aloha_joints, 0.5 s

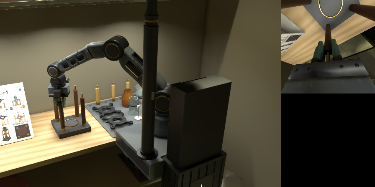R joints -42 41 79 0 60 72, 463 365 190, 0 0 -100, -49 -87 0, 21. Torso joints 588. Base. Camera -929 734 880, 78 -47 -41, -51 -86 2
[-0.736, 0.718, 1.371, -0.001, 1.052, 1.251, 0.23, 0.588, 0.000, 0.000, 0.000]

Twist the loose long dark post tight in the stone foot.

[-0.736, 0.713, 1.380, 0.000, 1.048, 2.424, 0.16, 0.588, 0.000, 0.000, 0.001]
